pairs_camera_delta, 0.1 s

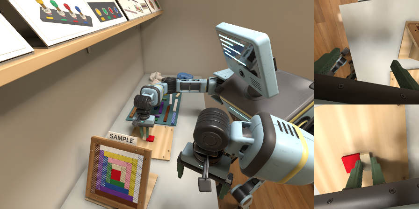R -68 172 887, 2 88 47, -98 -7 17, 19. L 124 225 453, 3 83 55, -86 -26 44, 110. Base. Camera 666, -3 -84 -55

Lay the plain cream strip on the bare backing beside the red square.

R: position x=+1 y=+1 z=+0 grip=-6 | L: position x=+0 y=+0 z=+0 | base forward=+0 left=+0 turn_left=+0.0
